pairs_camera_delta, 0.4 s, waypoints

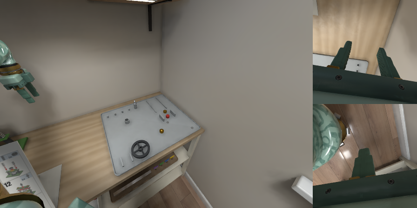R 304 807 507, 11 67 73, 91 -36 19, 0. L -598 -34 513, -1 79 61, -45 -54 71, 52. Base. Head 20 38. Camera 1414, 0 -79 -62

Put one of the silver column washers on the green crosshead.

R: position x=+0 y=+0 z=+0 rotation rx=+0.1 ry=+0.0 rz=+0.0 | L: position x=+0 y=+1 z=-1 rotation rx=+0.1 ry=+0.0 rz=+0.0 | base forward=+39 left=-41 turn_left=-0.9
